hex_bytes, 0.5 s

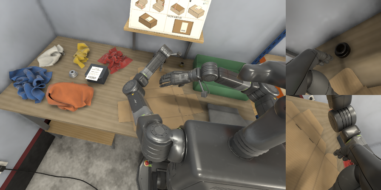R 200 593 471, -16 92 37, -99 -13 -11, 96, tips 15 -12 123, 21 106 124, 4 106 125, -13 107 122, -28 104 102. L 171 689 747, 0 100 1, 6 1 -100, 96, tips 15 12 123, 21 -106 124, 4 -106 125, -12 -107 122, -28 -104 102. Base. Camera 734, 5 83 55, 100 -6 0

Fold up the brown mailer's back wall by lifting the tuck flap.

A93777840983A94703000800800800800800800800800800800800800800800800800800800800800800000800800800800800800800800800800800800800800800800800800
